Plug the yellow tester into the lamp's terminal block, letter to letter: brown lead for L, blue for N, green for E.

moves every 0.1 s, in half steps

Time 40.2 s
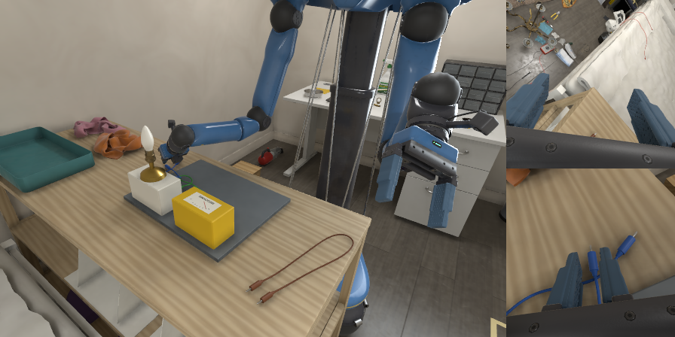C529 R418639507456568558580500560021e507599522 L562572342465562429410456506094e602593436

R491542511
R493524507
R496510504
R500502502
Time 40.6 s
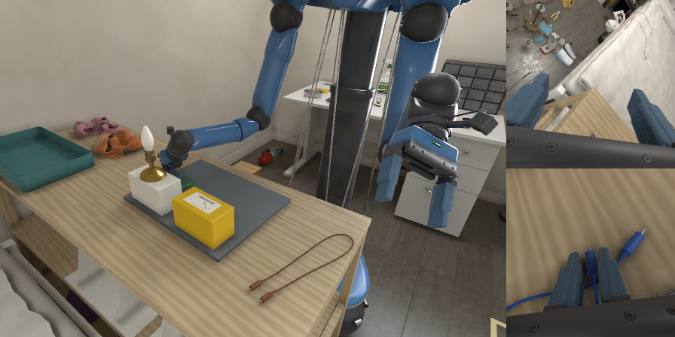C529 R417646509457570556579500561021e507599523 L562572342465562429410456506094e602593436

R502500500498500500500
R500500500498500500478
hold
R500498500
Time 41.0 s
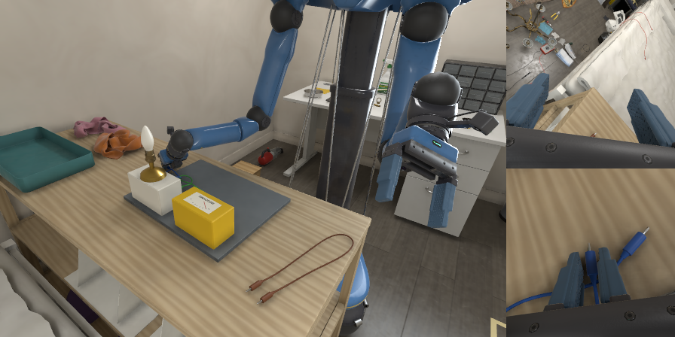C529 R417646509457571556579500561014e507599523 L562572342465562429410456506094e602593436

hold
hold
hold
hold
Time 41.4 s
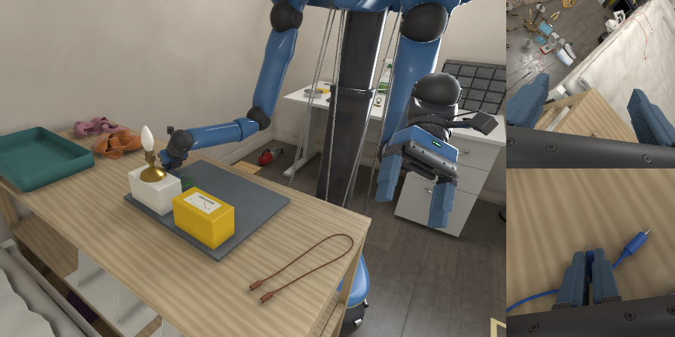C529 R417645509457571556579500561011e507600523 L562572342465562429410456506094e602593436

hold
R504478496
R509456489500498500500
R521448472502488500500
